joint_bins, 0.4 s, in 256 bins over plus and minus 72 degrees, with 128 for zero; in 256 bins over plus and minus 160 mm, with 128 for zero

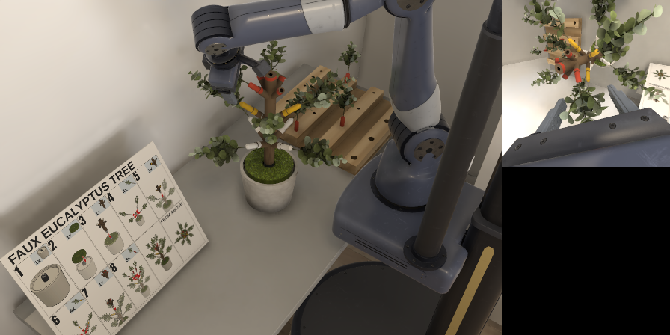R joints -44 20 76 -29 96 20, 412 189 437, 19 -49 -85, -35 77 -53, 81. Torso joints 508. Base. Camera -218 965 1173, 43 -56 -71, -80 -60 -1

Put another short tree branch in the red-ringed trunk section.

128 128 127 128 129 128 213 128 128 128 128
